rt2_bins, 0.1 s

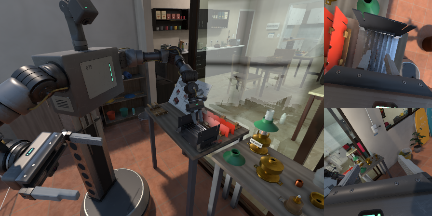R 444 -431 391, 93 32 -17, 28 -94 -21, 110. L 602 248 123, 32 -28 -91, -67 -75 0, 40. Base. Camera 683 -586 634, -33 83 -45, 94 34 -4

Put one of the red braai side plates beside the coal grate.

0 128 128 128 128 128 128 0 137 138 133 127 126 128 163 128 128 128
